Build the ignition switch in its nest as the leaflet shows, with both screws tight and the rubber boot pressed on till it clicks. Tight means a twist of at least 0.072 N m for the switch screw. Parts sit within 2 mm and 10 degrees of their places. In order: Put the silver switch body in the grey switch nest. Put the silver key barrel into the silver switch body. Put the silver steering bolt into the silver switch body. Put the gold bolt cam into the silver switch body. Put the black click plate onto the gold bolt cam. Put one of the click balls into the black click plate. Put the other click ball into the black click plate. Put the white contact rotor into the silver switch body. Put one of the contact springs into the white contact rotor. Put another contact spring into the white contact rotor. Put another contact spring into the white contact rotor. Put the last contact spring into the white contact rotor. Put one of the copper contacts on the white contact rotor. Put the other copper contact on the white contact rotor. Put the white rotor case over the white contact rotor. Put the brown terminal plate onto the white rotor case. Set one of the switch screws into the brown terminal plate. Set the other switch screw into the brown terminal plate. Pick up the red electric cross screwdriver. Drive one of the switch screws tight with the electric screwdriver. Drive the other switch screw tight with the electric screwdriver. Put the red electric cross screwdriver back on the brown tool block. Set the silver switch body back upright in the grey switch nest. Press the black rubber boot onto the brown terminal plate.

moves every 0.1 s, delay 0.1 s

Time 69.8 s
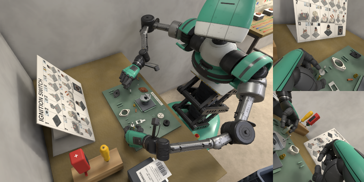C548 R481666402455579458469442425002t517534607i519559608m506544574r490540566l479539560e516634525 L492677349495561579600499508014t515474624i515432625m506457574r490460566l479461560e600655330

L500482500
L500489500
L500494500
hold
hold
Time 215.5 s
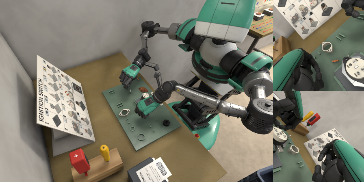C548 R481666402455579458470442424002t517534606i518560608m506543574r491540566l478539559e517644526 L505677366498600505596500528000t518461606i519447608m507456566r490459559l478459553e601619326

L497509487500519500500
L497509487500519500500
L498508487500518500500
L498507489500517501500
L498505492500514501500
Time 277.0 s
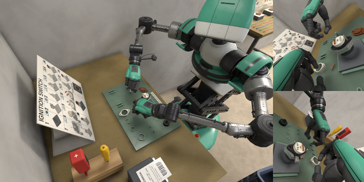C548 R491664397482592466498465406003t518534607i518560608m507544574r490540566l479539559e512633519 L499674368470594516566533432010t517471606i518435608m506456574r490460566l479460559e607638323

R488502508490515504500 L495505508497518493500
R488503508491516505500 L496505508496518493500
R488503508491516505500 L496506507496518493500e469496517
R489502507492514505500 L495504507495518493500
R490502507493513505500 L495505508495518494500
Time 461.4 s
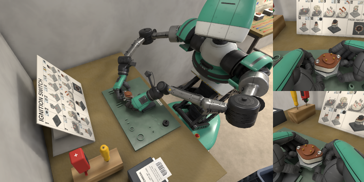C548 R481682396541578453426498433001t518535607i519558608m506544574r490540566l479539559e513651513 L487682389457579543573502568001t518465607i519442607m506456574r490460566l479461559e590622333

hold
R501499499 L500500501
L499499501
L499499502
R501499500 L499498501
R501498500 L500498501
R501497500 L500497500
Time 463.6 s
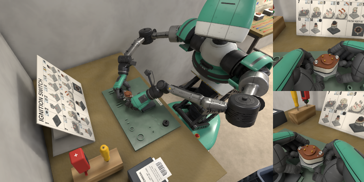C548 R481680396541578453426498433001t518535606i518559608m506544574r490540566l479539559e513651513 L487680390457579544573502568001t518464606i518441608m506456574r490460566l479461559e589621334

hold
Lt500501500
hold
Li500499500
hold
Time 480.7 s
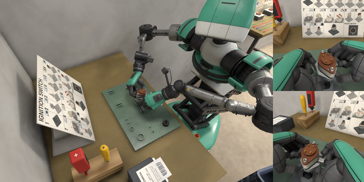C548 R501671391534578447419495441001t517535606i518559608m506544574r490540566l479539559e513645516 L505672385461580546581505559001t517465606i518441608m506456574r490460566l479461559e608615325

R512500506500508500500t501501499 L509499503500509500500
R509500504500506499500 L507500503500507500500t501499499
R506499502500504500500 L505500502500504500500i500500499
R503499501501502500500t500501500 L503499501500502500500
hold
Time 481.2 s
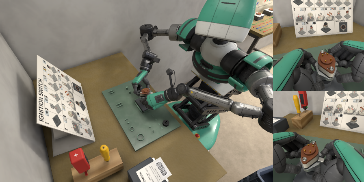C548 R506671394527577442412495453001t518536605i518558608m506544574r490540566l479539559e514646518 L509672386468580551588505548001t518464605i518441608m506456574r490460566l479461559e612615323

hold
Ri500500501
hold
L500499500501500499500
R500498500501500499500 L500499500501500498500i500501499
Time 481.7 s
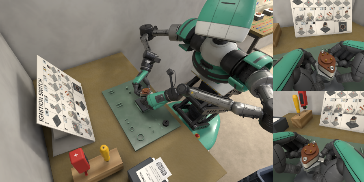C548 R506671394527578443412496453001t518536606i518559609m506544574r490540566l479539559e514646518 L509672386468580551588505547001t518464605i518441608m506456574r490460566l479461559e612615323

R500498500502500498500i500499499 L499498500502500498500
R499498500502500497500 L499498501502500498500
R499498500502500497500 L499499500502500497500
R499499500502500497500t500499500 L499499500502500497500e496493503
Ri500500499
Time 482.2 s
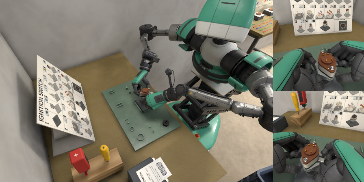C548 R505671394530578445412501453000t518536606i518559608m506544574r490540566l479539559e513646516 L508672386472580554588499547000t518464605i518441607m506456574r490460566l479461559e611613324

L500499500
L501499500500500499500i499501500
hold
Rt500501500 Lt500500501
hold
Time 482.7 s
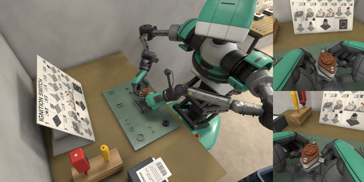C548 R505671393531578446412502453001t517535606i518559608m506544574r490540566l479539559e513646516 L508671386473579554588498547000t518464605i518442608m506456574r490460566l479461559e611612324

hold
R500499500501499499500i500499500 L500499500501500500500
R500499500502499498500 L500500500501499499500
L501500500502499498500t501499499
R501499500501500499500 Li499500500
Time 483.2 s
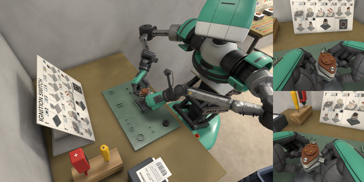C548 R505671393533578447412504452001t517536606i518559608m506544574r490540566l479539559e513646516 L508672386473579555588496548001t517465606i518442608m506456574r490460566l479461559e611612324

R501499500501500499500t501500500
L500500500
R500500500
hold
R501501500 L501500501
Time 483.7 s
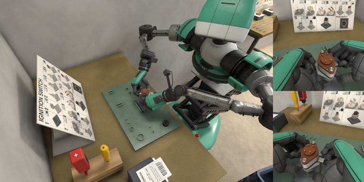C548 R505671393534579448412506452001t518535606i518559608m506544574r490540566l479539559e512646515 L508672386474579556588495548000t517464606i518441608m506456574r490460566l479461559e611612324

L501501501
R501501501
L500501500t501500500i500501500
hold
R500500500
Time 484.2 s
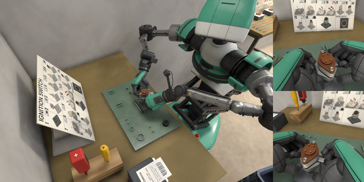C548 R505672394534579448412506452001t518535606i518559608m506544574r490540566l479539559e513646515 L508673386474579556588495548001t518464606i518441608m506456574r490460566l479461559e611613324

Rt500500499
L501499501
hold
Li500500499
Lt500500499
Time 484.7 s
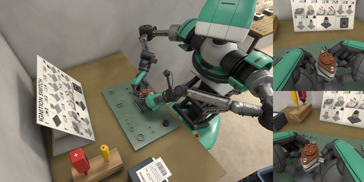C548 R505672393534579448412506452001t518535606i518559608m506544574r490540566l479539559e513646515 L509673386474579556588495548001t518465606i518441608m506456574r490460566l479461559e611613324

Li500501499
R501501501499500501500t500501500 L500501501499500500500
R501502501 L501502501
R501503501 L501503501t500499500
R501503500e500498501 L501503500
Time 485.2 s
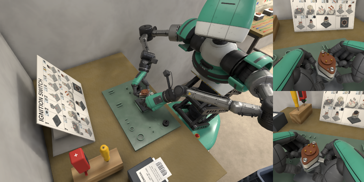C548 R505673394533578447412505452001t517535606i518559608m506544574r490540566l479539559e513646516 L509674386474579555588495548001t518465605i518441608m506456574r490460566l479461559e611613324

R501504500t500501499 L501504500
R501503501 L501503501
R501503501 L501503501
R501502500 L501502501
R501502500 L501502500
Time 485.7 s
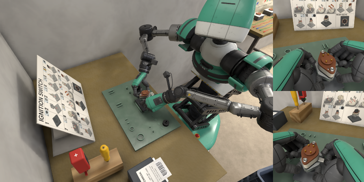C548 R506675394533578447412505452000t517536605i518559608m506544574r490540566l479539559e513646516 L509676386474579555588495548001t518464605i518441608m506456574r490460566l479461559e610615324

R501502500 L500502500
Rt501500500
R500501501 L501501501
hold
L501500500
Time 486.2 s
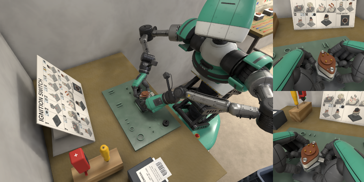C548 R506676394533578447412505452001t518536605i518559608m506544574r490540566l479539559e513647516 L509677386474579555588495548000t517464605i518441608m506456574r490460566l479461559e610615324

R500500501i500500499 L501500499i499500501
R499500502 L502500498
R499500504 L502500497
R498500505 L503501496i500501500
R498500505 L503501496
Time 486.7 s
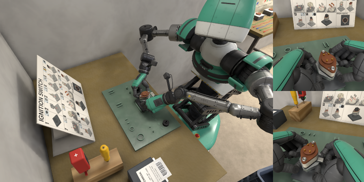C548 R505677395533578447412505452001t518535606i518559607m506544574r490540566l479539559e514647517 L509677386474579555588495548001t517464606i518441609m506456574r490460566l479461559e611616323

R497500505i500500501 L504500495i500500499
R497500506 L504500494t500500501
R498500505t500500501 L503500495
R499500503
hold
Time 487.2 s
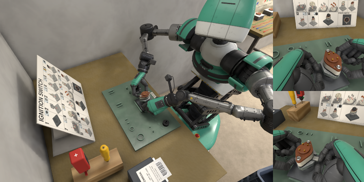C548 R504677397533578447412505452001t518536606i518559608m506544574r490540566l479539559e515646519 L511678383474579555588495548000t518464606i518441608m506456574r490460566l479461559e613616322

hold
hold
R497496505500499499500 L501499500
R493493510501499498500
R490491511501498499500
R491492507502497502500
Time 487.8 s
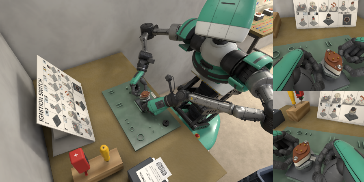C548 R502676400535578448413506451001t518535606i518559608m506544574r490540566l479539559e516645522 L511678383474579555588495548000t518464606i518441608m506456574r490460566l479461559e614616322

R493493503504496507500
R495494501505495511500
R495494500505495514500 L501500500500498500500
R492492501505494516500 L502501501500495499500
R491491501505494517500 L503501502500491499500e498500500
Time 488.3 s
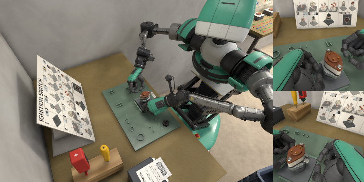C548 R498673401525586456417496445001t518535606i518559608m506544574r490540566l479539559e514643521 L511678383473579555587495550000t518464606i518441608m506456574r490460566l479461559e614616322

R491491501504494517500e498493498 L504502503499488499500
R492492501503493517500 L505502503499485498500
R491491501503493517500 L505502504499483498500
R491492501503494517500 L506503504499483498500
R491492501502494517500 L505502504499483499500
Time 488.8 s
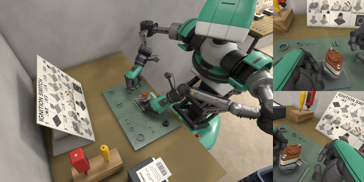C548 R493669402505593464426479436001t518535606i518559608m506544574r490540566l479539559e514641520 L513679384464580547574494567000t518464606i518441608m506456574r490460566l479461559e611617323

R491492502501493517500 L504501504499482499500e480496509
R491492502500493517500 L503501506499482499500
R491492502500494517500 L502501507499482499500
R491494502500494517500 L502502507498482499500
R491493502499494517500 L501501506498482499500e472497517
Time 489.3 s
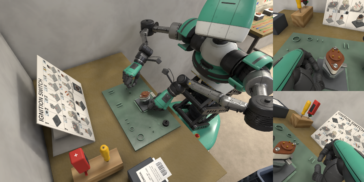C548 R487665403478591465445459427001t518535606i518559608m506544574r490540566l479539559e515640523 L514680386452582532547493588000t518464606i518441608m506456574r490460566l479461559e598616329

R491493503498493517500 L501501506498483499500e473498518
R492494503497494516500 L500500506499486499500e478498516
R493495502498495514500 L500500504499489499500
R495496501498496510500 L500500503499492499500
R496497501499497507500
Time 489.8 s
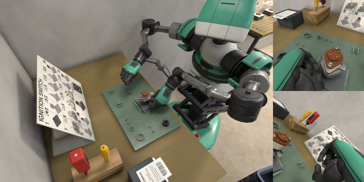C548 R482661404458581460466445424001t518535606i518559608m506544574r490540566l479539559e518641527 L514680388447583517524495597000t518464606i518441608m506456574r490460566l479461559e588616336

L498500502500498500500
L497500501
R500499500 L497500501
L498500500
L498499499
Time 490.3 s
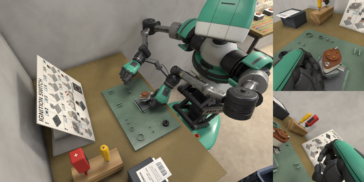C548 R481661404456579458470443424001t518535606i518559608m506544574r490540566l479539559e518641528 L513680389446583516521495598000t517464606i518441608m506456574r490460566l479461559e586616337

Lt500501500
L497500499
L497500499t501500500
hold
L498500499t502499500
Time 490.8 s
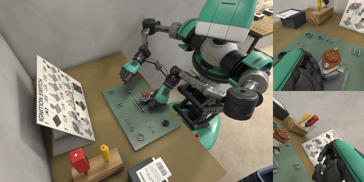C548 R481661404455579458470443424001t518535606i518559608m506544574r490540566l479539559e518641528 L513680389446583516521495598002t516466606i518441608m506456574r490460566l479461559e586616337

Lt503499500
Lt503498501
hold
Lt504498500
Lt504498500
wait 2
R499500500499500501500
Lt503498500
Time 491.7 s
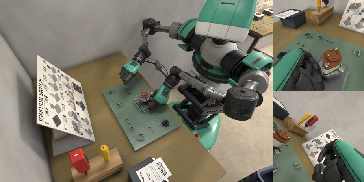C548 R481661404455579458470442424001t518535606i518559608m506544574r490540566l479539559e518641528 L513680388446583516521495598001t517465607i518441608m506456574r490460566l479461559e586616337

R499501500500500500500
Lt503497500
hold
hold
L497500499
Lt503498499
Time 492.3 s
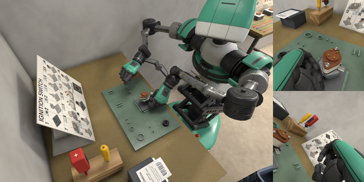C548 R481661404455579458470442424001t518535606i518559608m506544574r490540566l479539559e518641528 L513680388446583516521495598001t517465607i518441608m506456574r490460566l479461559e586616337

L497499499t504498499
L497499499
L497499499
hold
hold
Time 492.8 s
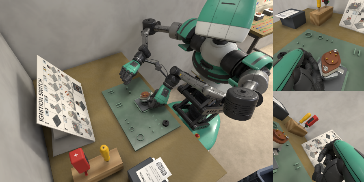C548 R481661404455579458470442424001t518535606i518559608m506544574r490540566l479539559e518641528 L513681388446583516521495598001t517465607i518441608m506456574r490460566l479461559e586616337

L498499499t505497499
L500499500
L501499500
L502499500
L502499500
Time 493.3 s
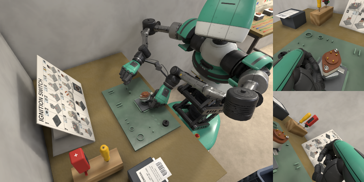C548 R481661404455579458470442424001t518535606i518559608m506544574r490540566l479539559e518641528 L513681388446583516521495598000t519464606i518441608m506456574r490460566l479461559e586616337

L503499500t502499498
L504499500
Lt498501500
Lt497502501
Lt497502502
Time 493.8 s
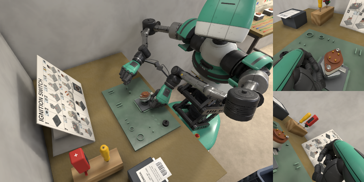C548 R481661404455579458470442424001t518535606i518559608m506544574r490540566l479539559e518641528 L514680388446583516521495598000t519463605i518441608m506456574r490460566l479461559e587616337

hold
hold
L506497499t499507502i499494500
L512493497t499511501i499489500
L516490493t498515500i498485500
L515490491t498514502i498484504e516491490
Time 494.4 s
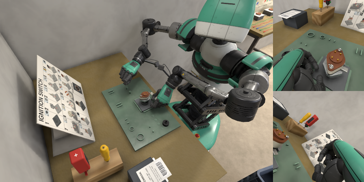C548 R481661404455579458470442424001t518535606i518559608m506544574r490540566l479539559e518641528 L517679387446583516521495598013t517473608i517433608m506456574r490460566l479461559e590615334

L510492491499502497500t497513507i498488507
L505494491498505493500t498509507i499492507
L505493486496508489500t499506504i500495504
L507490480495509487500t500503502
L510488475495510486500
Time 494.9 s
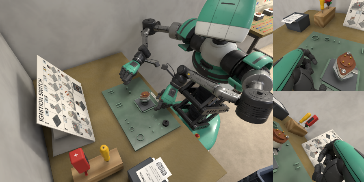C548 R481661404455579458470442424001t518535606i518559608m506544574r490540566l479539559e518641528 L522675382457589516528496596038t514490615i515416616m506456574r490460566l479461559e598611330

L510488475494511486500t501501501
L510488475493511487500e522492493
L510488475492511487500e520491495
L510488475492510487500e518491496
L510489475492510487500
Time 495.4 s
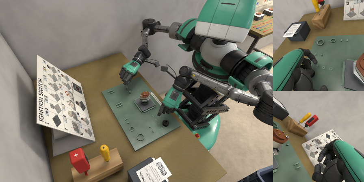C548 R481661404455579458470442424001t518535606i518559608m506544574r490540566l479539559e518641528 L528670370479597512543498590040t515491616i515416616m506456574r490460566l479461559e608608327

L509489478492509489500
L508492481493508490500
L505493486494507493500
L504495490496505495500
L502497495
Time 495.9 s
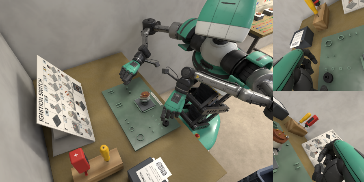C548 R481661404455579458470442424001t518535606i518559608m506544574r490540566l479539559e518641528 L533665358499600501557500582040t515491616i515416616m506456574r490460566l479461559e615606325

L501499498499500499500
hold
hold
hold
Li500499501
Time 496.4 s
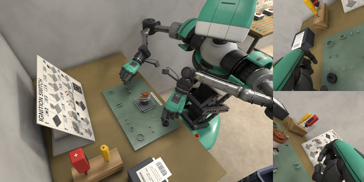C548 R481661404455579458470442424001t518535606i518559608m506544574r490540566l479539559e518641528 L533665357501600499558500582040t515491616i515415616m506456574r490460566l479461559e615606325

Lt500504504i501494506m499499512
Lt501512508i504486509m499487534
Lt497517507i505484507m499456547
Lt499515503i506488502m501443535
Lt501509500i505495500m501458514
Lt501504499i503498499m501477501
